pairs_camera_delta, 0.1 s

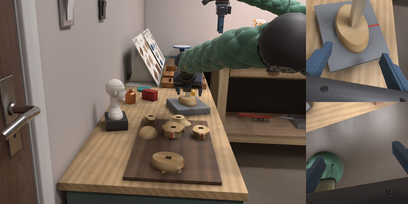R 334 -360 1507, -1 95 30, 15 -30 94, 110. L 151 -40 1258, 15 47 87, 97 8 -21, 78. Camera 1207, 1 -95 -30

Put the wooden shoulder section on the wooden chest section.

R: position x=+1 y=+0 z=+1 rotation rx=-0.1 ry=-0.1 rz=+0.0 | L: position x=-11 y=+11 z=-26 rotation rx=+0.0 ry=+18.3 rz=+5.2 grip=-2
